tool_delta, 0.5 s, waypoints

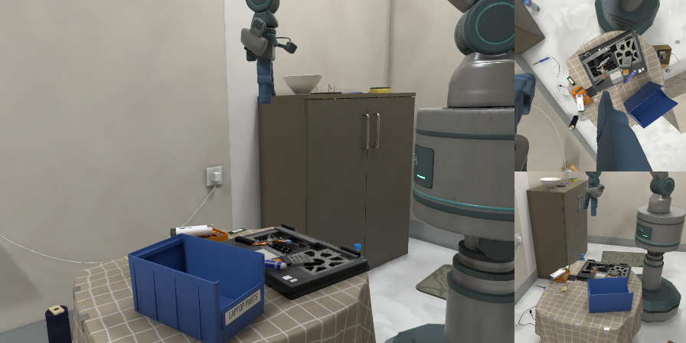R 21 -3 1048, 0 100 0, -14 0 -99, 90. Camera 420, 0 18 98, 100 3 0

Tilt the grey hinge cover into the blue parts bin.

R525500556501490514482
